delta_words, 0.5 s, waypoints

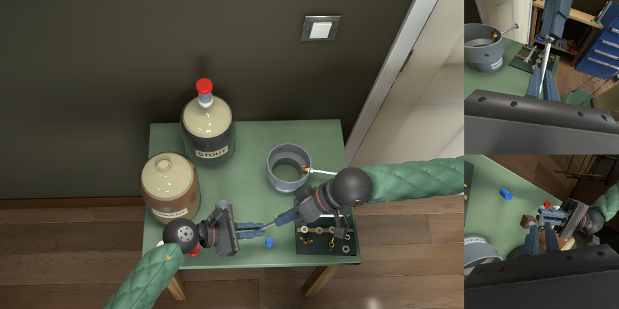R 122 1103 366, -69 71 -13, -49 -60 -63, 13. L 67 1156 356, 92 34 18, 19 0 -98, 8. Base. Camera 1297, 0 90 44, 100 0 0

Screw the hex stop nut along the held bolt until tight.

R down 1 tipnear 44 cw 45 tipright 8 close 13 L right 0 tipaway 0 close 8 B500500500
